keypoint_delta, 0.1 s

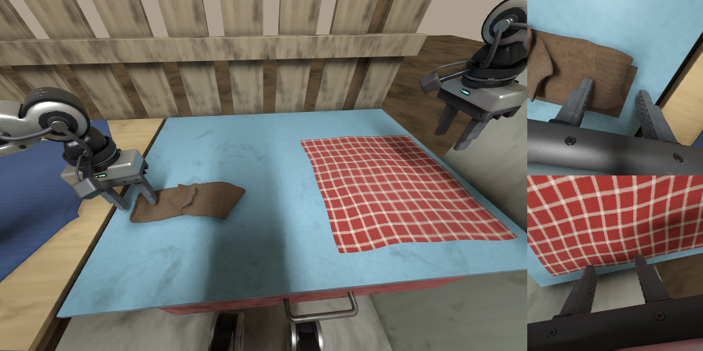R 416 229 341, 24 97 1, -7 0 100, 46. L -286 333 244, 3 100 1, -97 3 -24, 54. Base. Head 3 46. Camera 505, 0 72 70, 100 0 0

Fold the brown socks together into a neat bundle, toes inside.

R500500500 L504515498502501501502501502 B500500500
